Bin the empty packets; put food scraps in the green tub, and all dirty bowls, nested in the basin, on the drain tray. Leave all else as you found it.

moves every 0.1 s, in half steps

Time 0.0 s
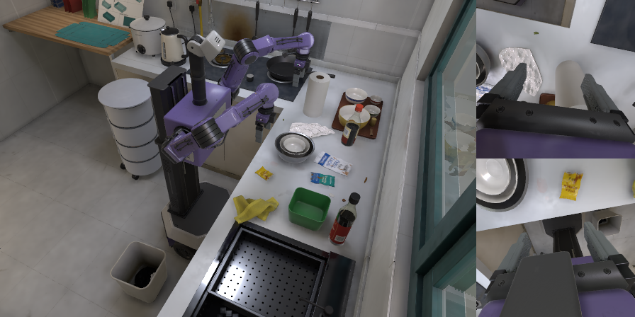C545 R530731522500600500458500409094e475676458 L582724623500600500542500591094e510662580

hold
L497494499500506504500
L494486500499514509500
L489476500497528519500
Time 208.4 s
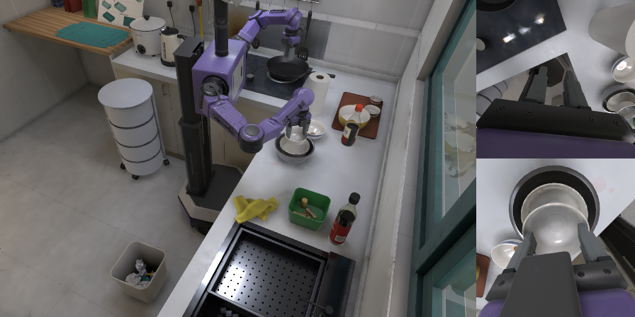C545 R571747539500600500404500473074e514699478 L570708655500600500550500414030e531683723

R442466431500498500500
R429464410500498500500
R422474398500498500500
R421492394
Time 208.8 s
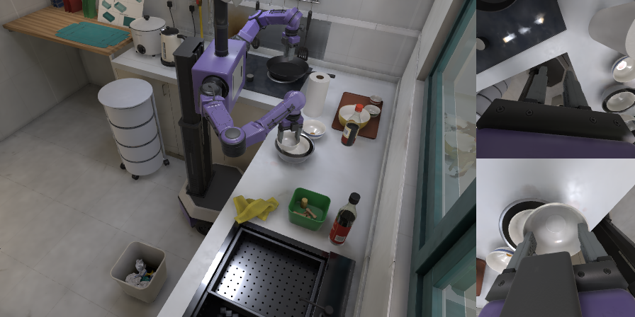C545 R560742525500600501404501472074e497695469 L570708655500600500550500414030e531683723

R422522396
R425548403
R432576415499502503500
R443590432498504501500
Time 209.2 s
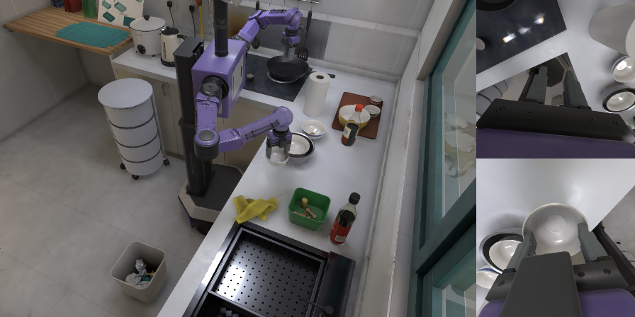C545 R546749507500600501404501472074e473694464 L570708655500600500550500414030e531683723

R461590457
R478580478
R491562493
R497544497
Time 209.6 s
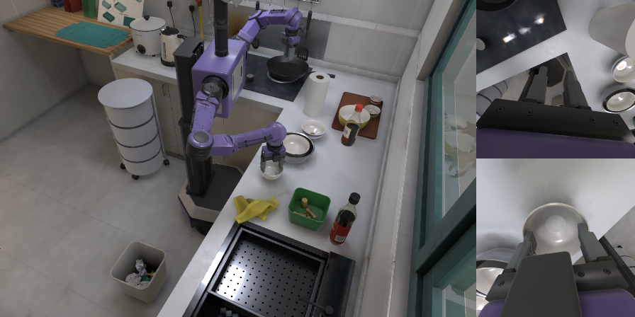C545 R541766501500600500404500474074e466696464 L570708655500600500550500414030e531683723

R500522500
R500508500500500500490
R501504502500500500490
R501504502500500500490
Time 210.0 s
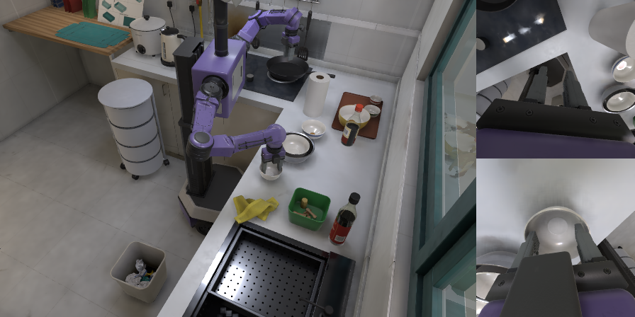C545 R541768501500600500404500474064e467696464 L570708655500600500550500414030e531683723

R500502500500500500492
hold
hold
hold
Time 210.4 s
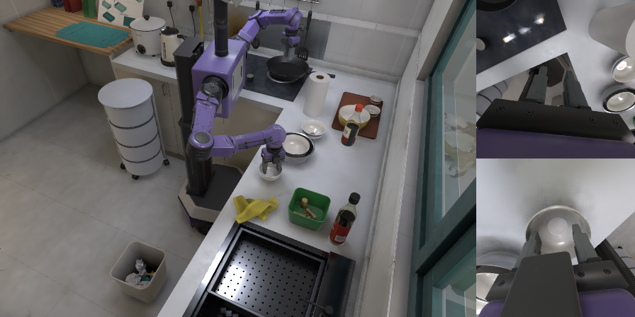C545 R541768501500600500404500474056e467696464 L570708655500600500550500414030e531683723

hold
hold
R500478500
R501456502
R507434512501496497500
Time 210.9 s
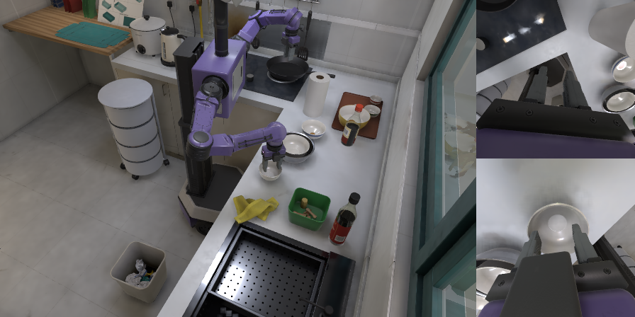C545 R541764501500600500404500474056e466696464 L570708655500600500550500414030e531683723

R518428529503490492474
R535436561508478482500
R551454589510468472468e534508499 Le502500499
R558476606513462469500
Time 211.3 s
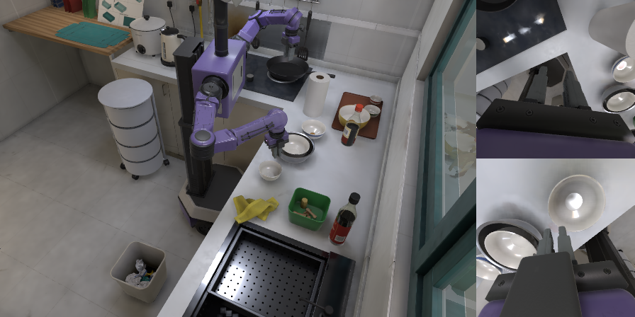C545 R546753510510599504408511463012e469695464 L570708655500600500550500414030e531683723

R558492606516462470500
R548504587516468474500
R534510564512478482500
R517510536506488489500
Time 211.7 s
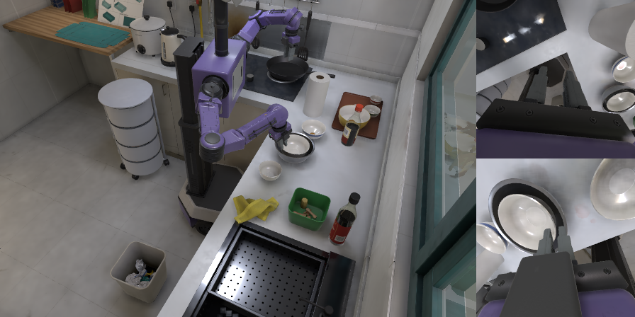C545 R556753528524596517421529446012e478698465 L570708655500600500550500414030e531683723

hold
hold
R500500500502500499500
hold
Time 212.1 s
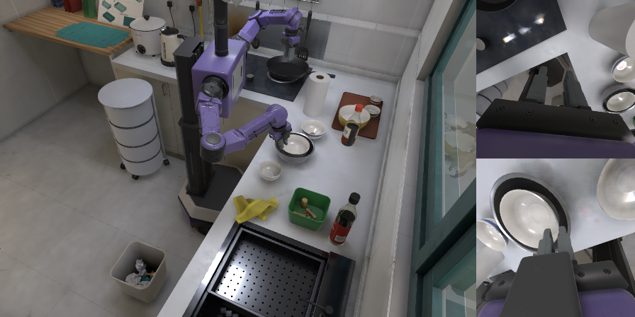C545 R556753529525595518422531445012e478698465 L570708655500600500550500414030e531683723

hold
R505520502
R509538505
R509546507
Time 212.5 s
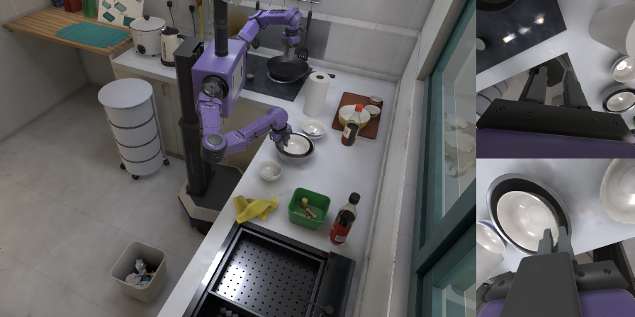C545 R557756529525595518422531445012e479699465 L570708655500600500550500414030e531683723

R509542507
R509534505
R507530506
R504518505
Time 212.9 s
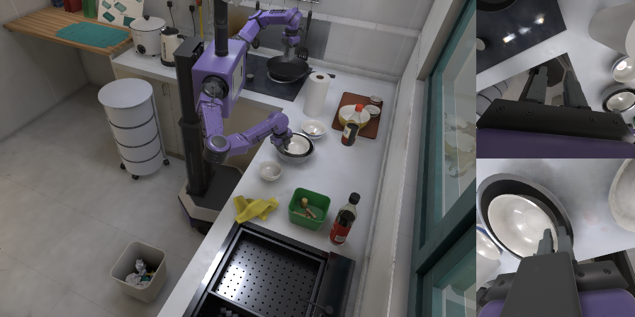C545 R559763531525595518422531445012e482701465 L570708655500600500550500414030e531683723

hold
hold
hold
R500500500500500500488
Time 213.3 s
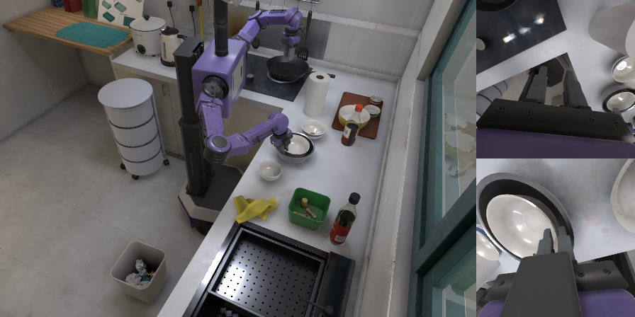C545 R559764531525595518422531445010e482702466 L570708655500600500550500414030e531683723

hold
hold
hold
R500490500
R500476500
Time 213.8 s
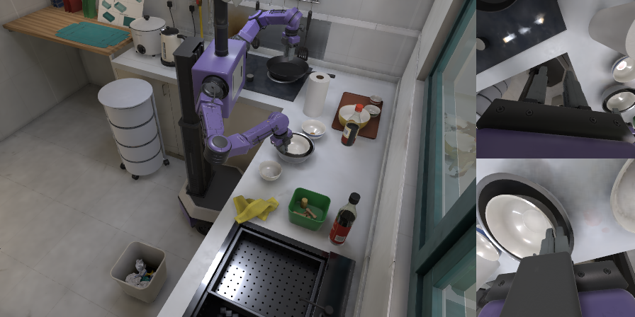C545 R559764531525595518422531445005e483702466 L570708655500600500550500414030e531683723

R500460500
R502452499
R500444500
R500438500
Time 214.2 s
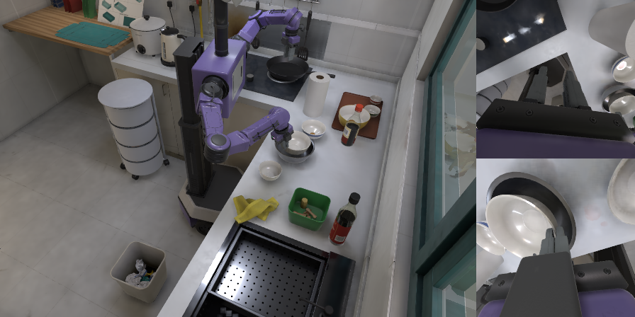C545 R559756531525595518422531445005e482699465 L570708655500600500550500414030e531683723

R500438500e497490499
R500442500
R501458502
R501476502
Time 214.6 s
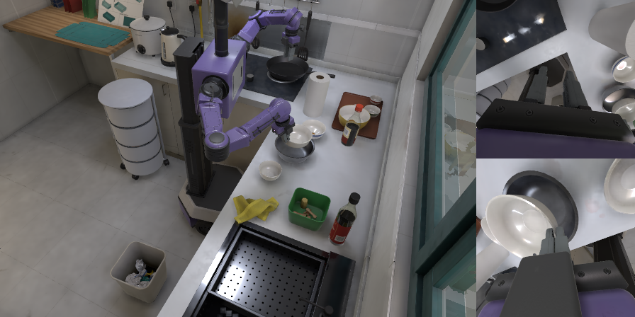C545 R559746531525595518422531445005e482697465 L570708655500600500550500414030e531683722

hold
hold
hold
R510484483501502497500
R524470462501504497500
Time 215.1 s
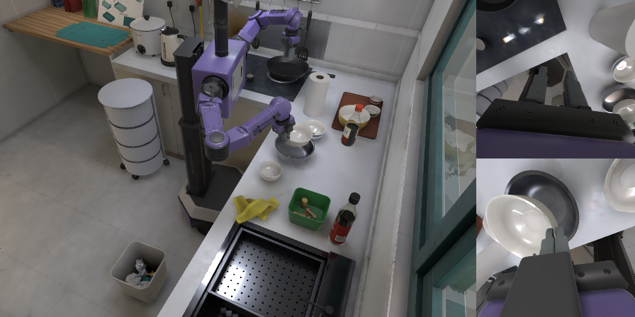C545 R559745530525595518422531445005e482697465 L570708655500600500550500414030e531683722

R544464433501514497500
R557470410500522500500
R564486390500534500500
R559504384499540498500
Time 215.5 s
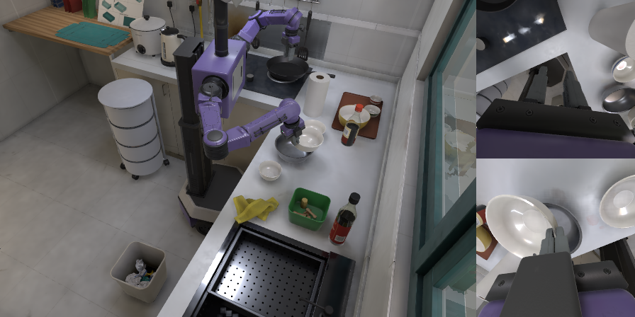C545 R568739515527595515416531455005e482695465 L570708655500600500550500414030e531683722

R553526384499540498500
R544546390499534498500
R539570413
R532588440e508528503
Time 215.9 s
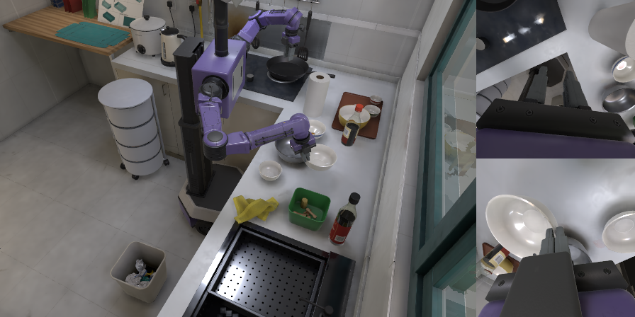C545 R577747495529595509408531475005e481696465 L570708655500600500550500414030e531683722

R522590470499502498500
R511580489
R504560500
R499542503
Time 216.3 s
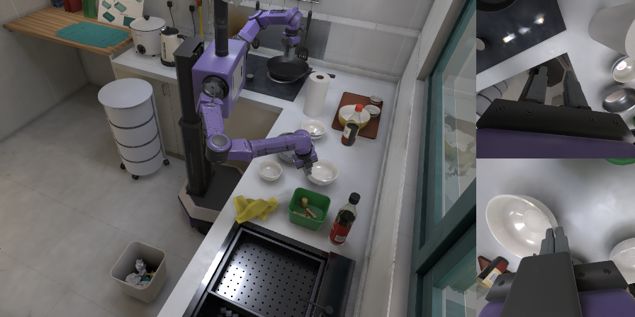C545 R580762491529595508408531475005e483701466 L570708655500600500550500414030e531683723

R499522503
R501508502500500500510
R501500502500500500508
hold
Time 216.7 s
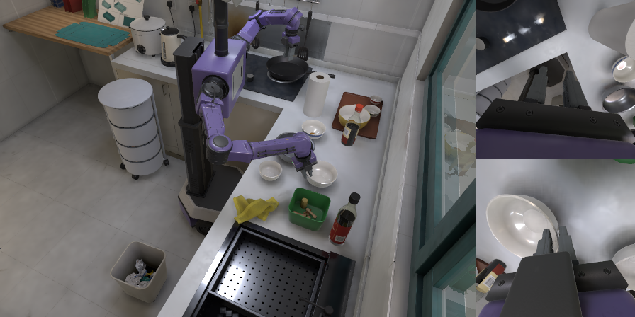C545 R581765492529595508408530475015e484702466 L570708655500600500550500414030e531683723

hold
hold
hold
R493480499
R487458499500498500500
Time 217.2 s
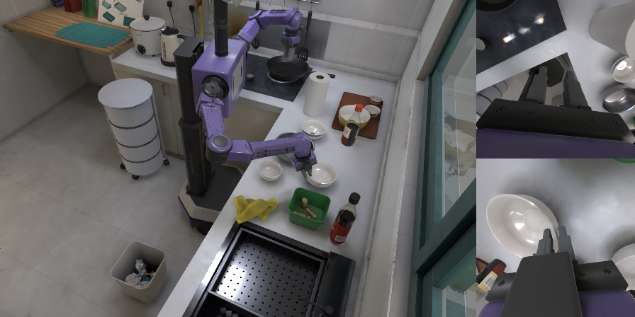C545 R580764492529595508408531475013e483701466 L570708655500600500550500414030e531683723

R477444507501490497500
R466450522501480497505
R456464546500466496500
R449482566502452495509
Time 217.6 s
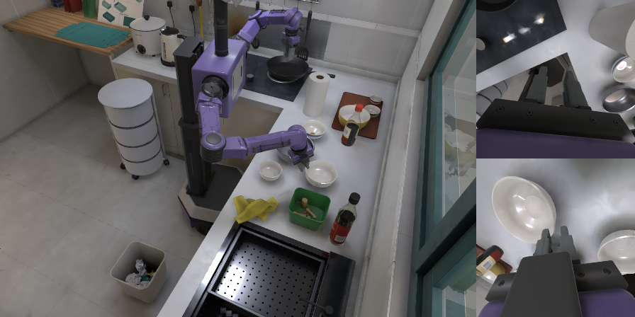C545 R575755495530595512412532465018e478698465 L570708655500600500550500414030e531683723

R442492577503444497500
R441494580505442496500
R441494580505444496500
R445494574505448496500
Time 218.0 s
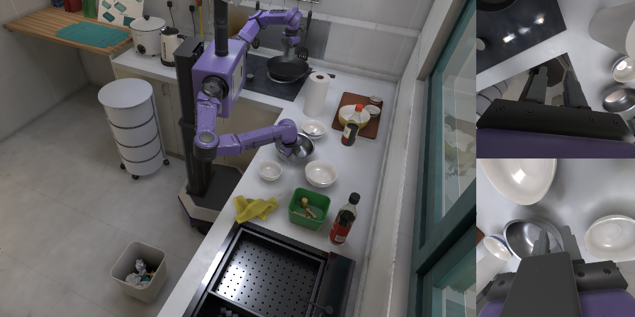C545 R564754510527593524431536438026e472696464 L570708655500600500550500414030e531683723

R455496559503456497500
R468498543504468499500
R482498525503482501500
hold
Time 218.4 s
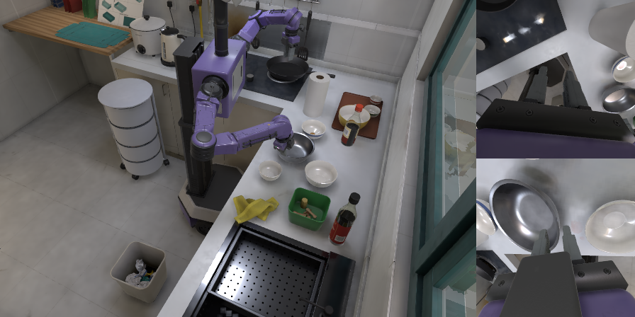C545 R558753518523592531446538425026e470696464 L570708655500600500550500414030e531683723

hold
R500500500
hold
R501504502
R502518506
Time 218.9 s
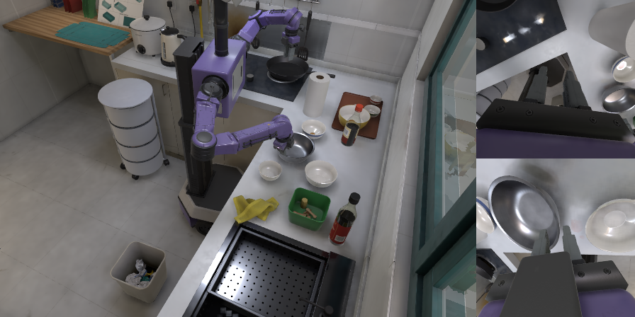C545 R557753519522592531447538424026e470696464 L570708655500600500550500414030e531683723

R506534510
R507542512
R509540512
R506536510e512520502
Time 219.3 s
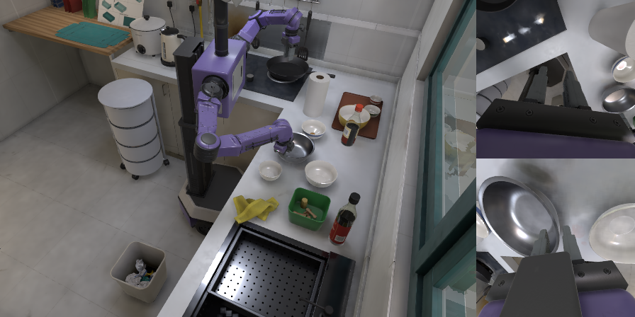C545 R559760521521592531447538424026e473698464 L570708655500600500550500414030e531683723

R507530512e511516500
R506528510e512518502
R508526510e511510500
R505518507
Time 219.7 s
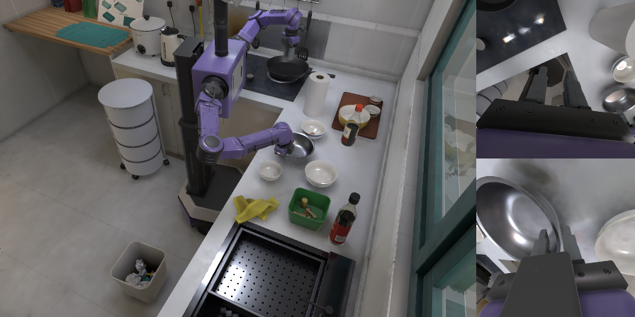C545 R560765523522592531447538424026e476701465 L570708655500600500550500414030e531683722

hold
hold
hold
R500500500500500500474
hold
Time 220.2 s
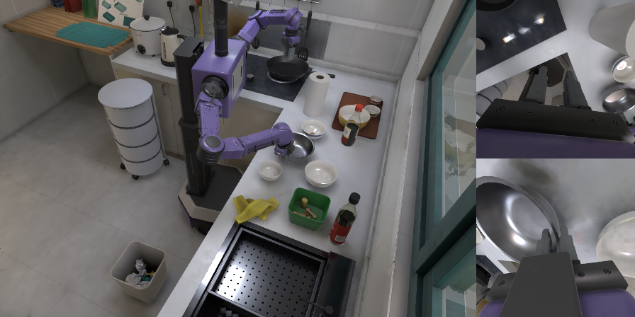C545 R560766523521592531447538424009e476701465 L570708655500600500550500414030e531683723

hold
hold
R500490500
R499474498
R500460500
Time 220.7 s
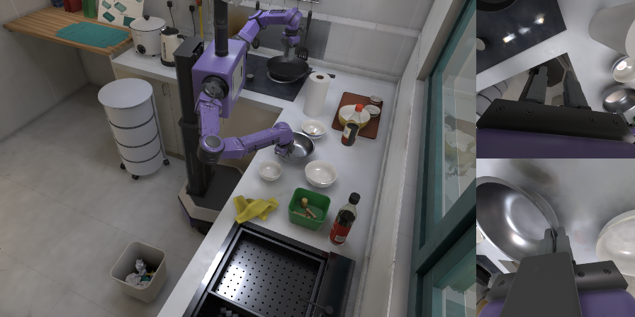C545 R560765523521593531447538424009e476701465 L570708655500600500550500414030e531683723

R500456500
R500464500
hold
R500492500
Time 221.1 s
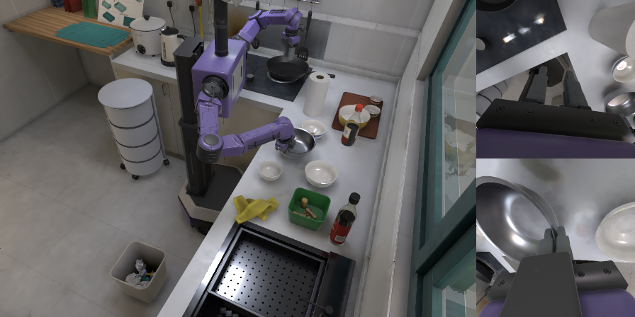C545 R560759523521593531447538424009e476699465 L570708655500600500550500414030e531683723

hold
R500498500501500497500
hold
hold
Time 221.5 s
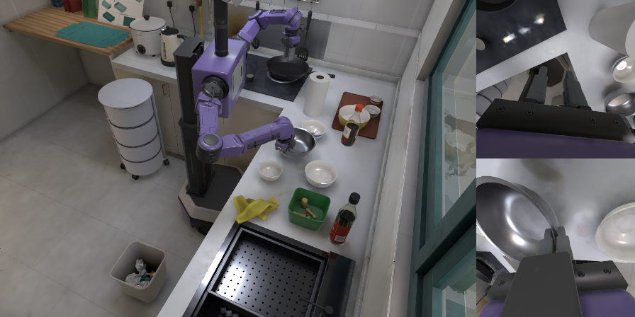C545 R560758523522592531447538424009e475699464 L570708655500600500550500414030e531683723

hold
R487482490502508499500
R473462474502518499500
R455436451502530499500
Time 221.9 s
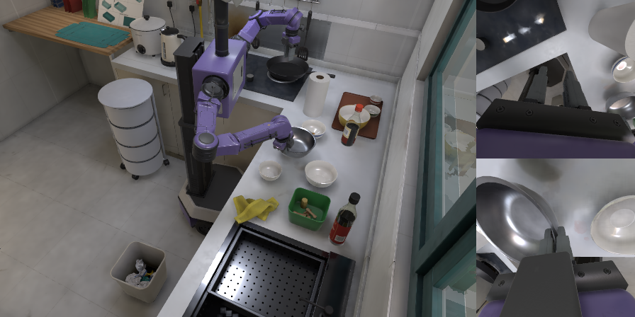C545 R557754520524592530442539428009e471697464 L570708655500600500550500414030e531683723

R444424434500540500500
R442422415500546500500
R444428404500552500500
R451438393503554501500
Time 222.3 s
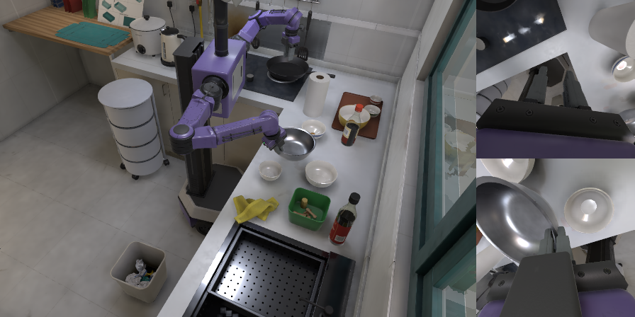C545 R547740504532592521423539449009e451690467 L570708655500600500550500414030e531683723

R452446386503556501500
R457458377500558500500e421480538
R458468373500558500500e435482537
R461478369500560500500e444486533
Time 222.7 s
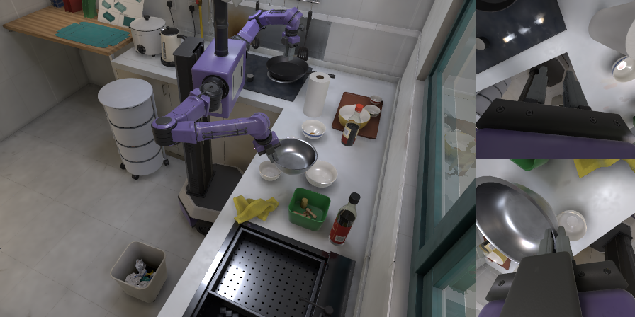C545 R539733482537592509410538480009e436687474 L570708655500600500550500414030e531683723

R464486366500560500500e461488526
R465498363498562501500
R465506363498562501500
R467514364499562498500
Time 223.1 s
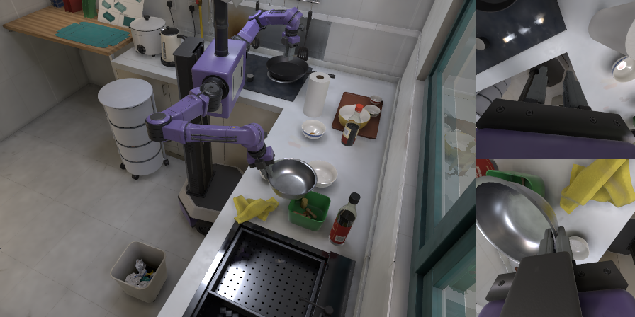C545 R533733461537593496408538511009e430685478 L570708655500600500550500414030e531683722

R468520366499562498500
R471530367499560498500
R471538369498560501500e519498488
R475548372498560501500
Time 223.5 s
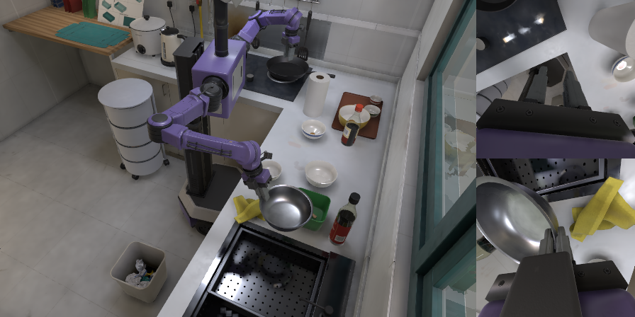C545 R526739433532593481422537550009e431686477 L570708655500600500550500414030e531683722

R476556376498560501500
R480564381497560499500
R481570387497558499500
R485576398497552499500
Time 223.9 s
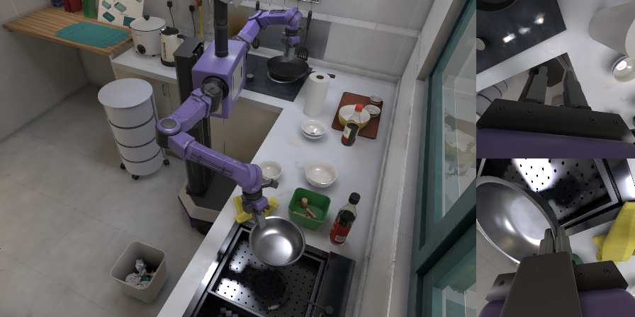C545 R523751412522593470446537575009e438688472 L570707655500600500550500414030e531683722

R487580413497544499500
R491582441497530499500
R496580469498518501500
R500580489
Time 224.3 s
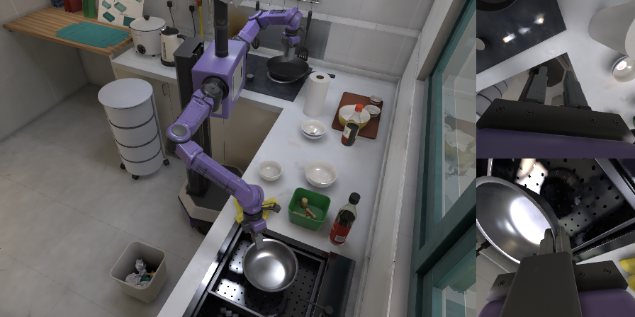C545 R521766401516593466460537584009e446692469 L570708654500600500550500414030e531683722

R501578497
R500574500
R501562502499500498500
R498540501
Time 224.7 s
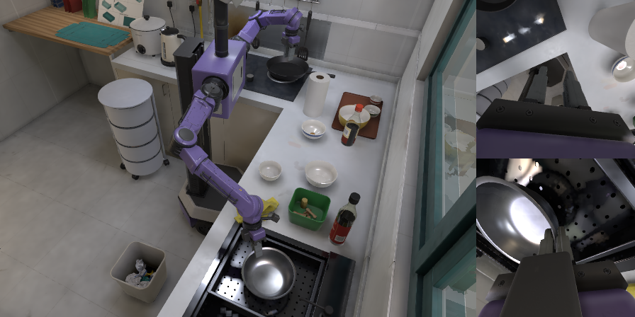C545 R521779401516593466461537584009e451694467 L570708655500600500550500414030e531683722

hold
hold
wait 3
R500500500
R500504500
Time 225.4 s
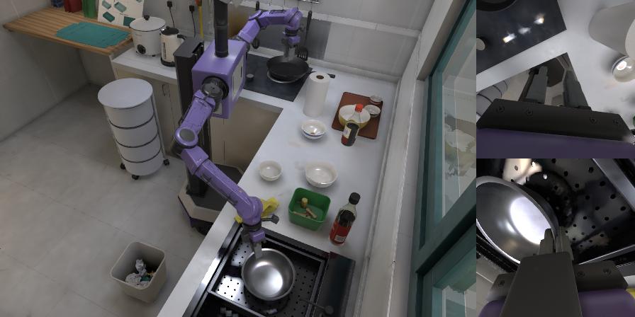C545 R521780401516593466461538584009e452694467 L570708655500600500550500414030e531683722

R500508500
R500510500498500501500
R500512500
R501512502
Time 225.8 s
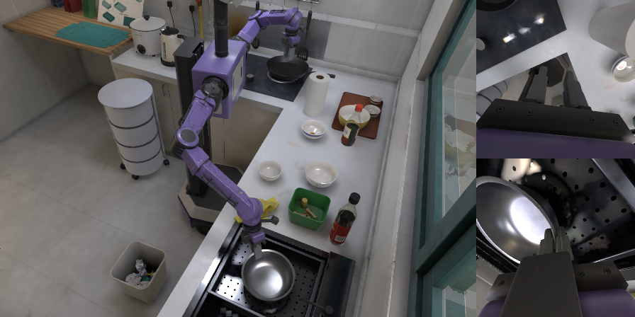C545 R521782401516593466461538584009e453695467 L570708655500600500550500414030e531683722

R501510502
R501510502
R500512500
R500500500500500500500
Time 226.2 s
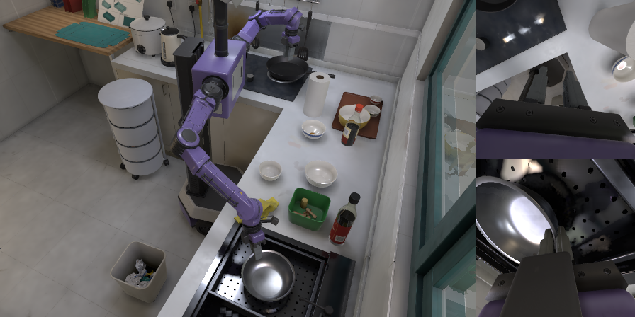C545 R521783401516592465461539583009e453695466 L570708655500600500550499414030e531683722

hold
hold
hold
hold
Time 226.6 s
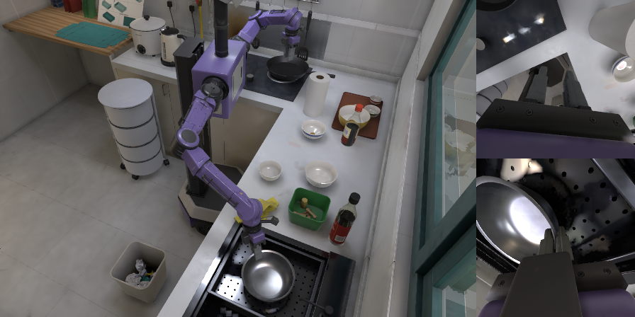C545 R521783401516592465461538584009e453695467 L570708655500600500550500414030e531683722

hold
R500500500500500500514
hold
hold
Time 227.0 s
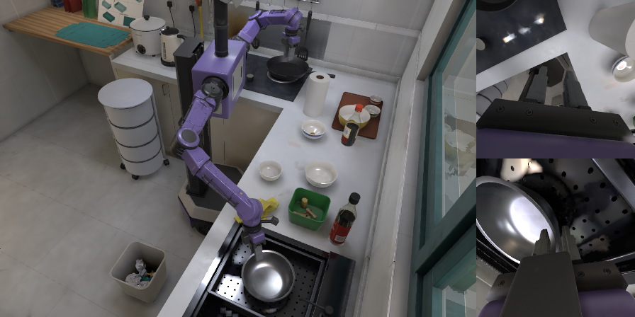C545 R521783401516592465461538584023e453695466 L570708655500600500550500414030e531683722

hold
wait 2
R497476508
R495452515502500499500
R500428517506504493500
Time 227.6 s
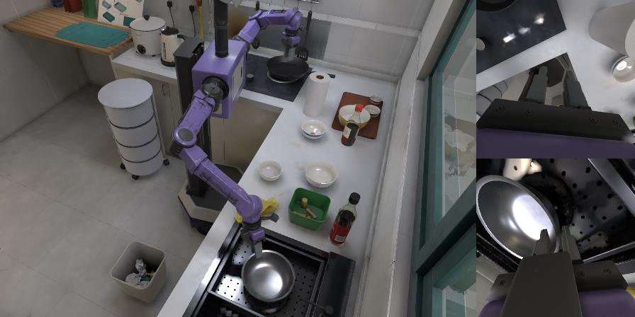C545 R521780402516592465461538584023e450694467 L570708654500600500550500414030e531683722

R510424515513512488500
R529436503523522478500
R549454493532530472500
R561468486539536467500
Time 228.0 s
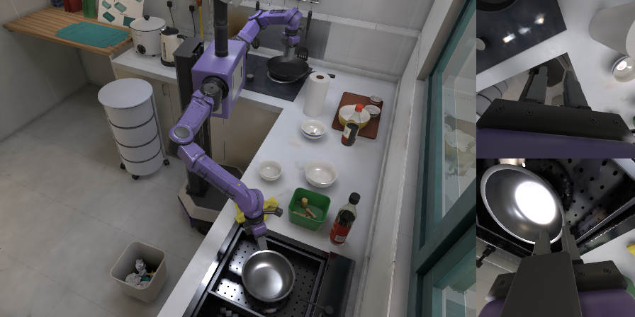C545 R527767403526594477479529594023e449693468 L570708655500600500550500414030e531683722

R566472488541536468500
R567474490541538468500
R570472491540538471500
R573474494542540475500
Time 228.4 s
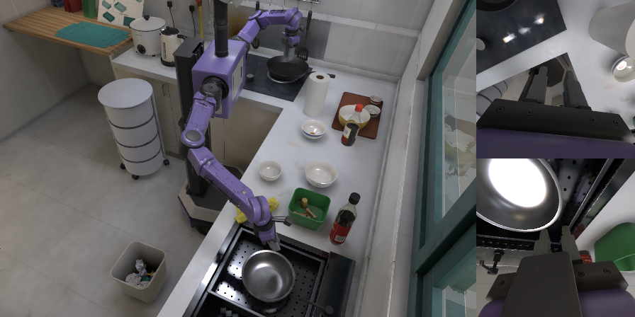C545 R539762402540591494506504600023e459695465 L570708655500600500550500414030e531683722

R577472497542540481500
R584470499540542488500
R586466500537546496500
R585460507530548510500
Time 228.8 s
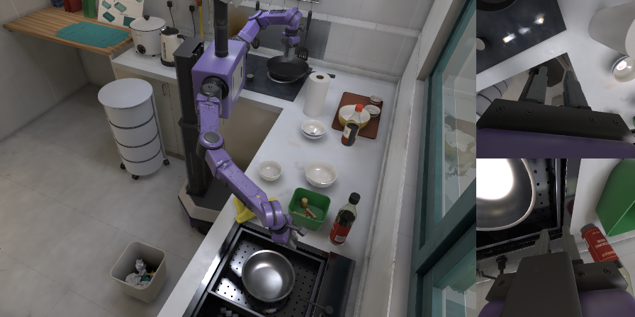C545 R553757401546589504529480593023e476696464 L570707655500600500550500414030e531683722

R578454512520550524500
R564446515508548536500
R549442519496544543500
R532440522486540546500
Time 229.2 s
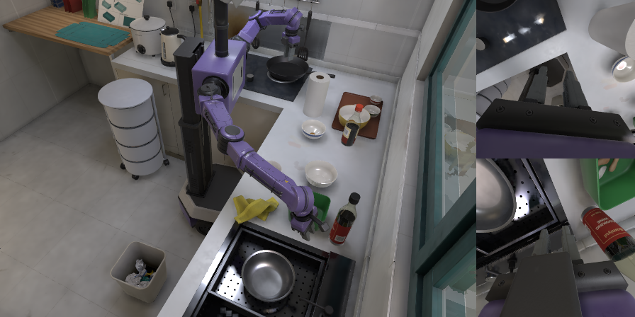C545 R566746405526597498563484576023e495692468 L570708655500600500550500414030e531683722

R519436527482540546500
R507428534479540545500
R498420544477542544500
R484408558479544539500
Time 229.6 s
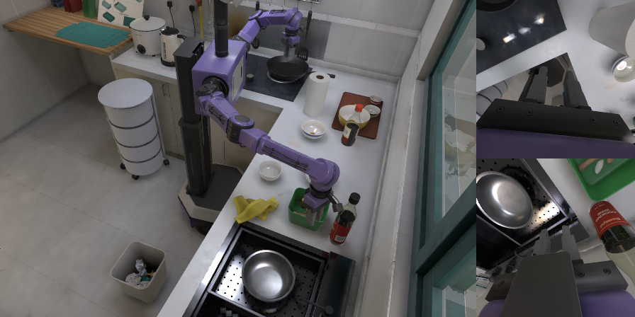C545 R568733411496598483581513557023e503683472 L570708655500600500550500414030e531683722

R471400572483548533500e488444507
R454398583491548521500
R441402590501548508500
R429410591512546497500
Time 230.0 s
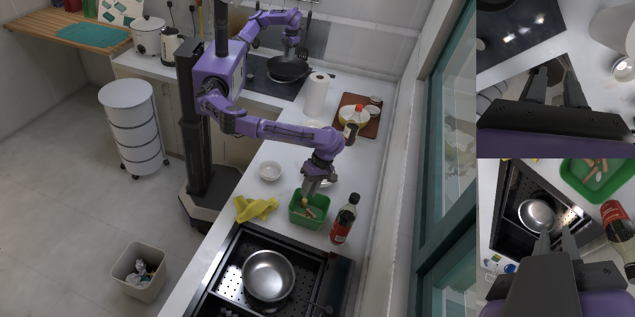C545 R560714426481596482593524529023e497673472 L570708655500600500550500414030e531683722

R423420587520544490500
R429440571522534489500
R445460550520524492500
R468480528514514497500
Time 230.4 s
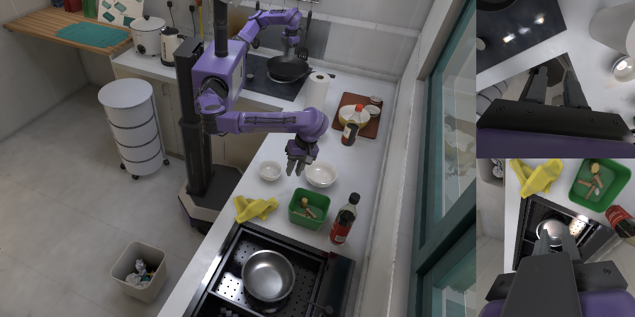C545 R549703438485599495598516512023e481670469 L570707655500600500550500414030e531683722

hold
hold
hold
hold
